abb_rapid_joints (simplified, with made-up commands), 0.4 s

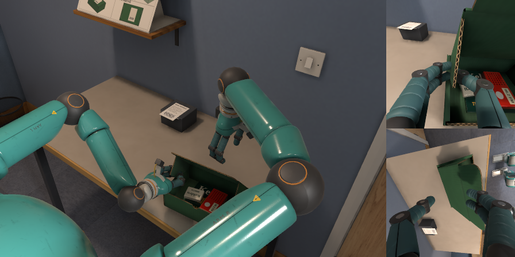R joints 128 63 -85 87 105 -87 -117, 579 -167 271, 15 4 -99, -97 20 -14, 60, tips 0 -39 145, 12 38 146, -12 38 147. L joints 116 30 -111 113 -162 93 40, 565 -1 97, 93 -1 -37, 0 -100 2, 0, tips 0 9 144, 12 -4 145, -12 -5 146. Torso joints 405. Base. Camera -71 -435 871, 68 40 -61, 52 -85 2
T_ROB_R: MoveAbsJ [128.3,63.3,-85.0,86.8,105.3,-87.1,-117.4], v10, fine, tool0;
T_ROB_R: g_MoveTo 60.0;
T_ROB_R: Set_thumb [0.0,-39.2,145.1];
T_ROB_R: Set_index [11.5,38.1,146.5];
T_ROB_R: Set_middle [-11.5,37.8,146.7];
T_ROB_L: MoveAbsJ [115.8,29.9,-110.6,112.9,-161.9,92.6,40.2], v10, fine, tool0;
T_ROB_L: g_MoveTo 0.0;
T_ROB_L: Set_thumb [0.0,9.3,144.4];
T_ROB_L: Set_index [11.5,-4.2,145.2];
T_ROB_L: Set_middle [-11.5,-5.3,145.8];
Set_torso [405.0];
Set_base [0.0,0.0,0.0];

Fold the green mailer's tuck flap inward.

T_ROB_R: MoveAbsJ [128.2,52.3,-85.6,84.4,104.9,-87.2,-121.8], v300, fine, tool0;
T_ROB_R: g_MoveTo 59.6;
T_ROB_R: Set_thumb [0.0,-39.3,145.1];
T_ROB_R: Set_index [11.5,38.1,146.7];
T_ROB_R: Set_middle [-11.5,37.2,146.1];
T_ROB_L: MoveAbsJ [115.5,29.7,-110.8,112.4,-161.9,92.5,40.2], v10, fine, tool0;
T_ROB_L: Set_thumb [0.0,10.3,144.4];
T_ROB_L: Set_index [11.5,-5.4,145.3];
T_ROB_L: Set_middle [-11.5,-6.4,145.9];
Set_torso [406.1];
Set_base [0.0,-0.1,0.0];
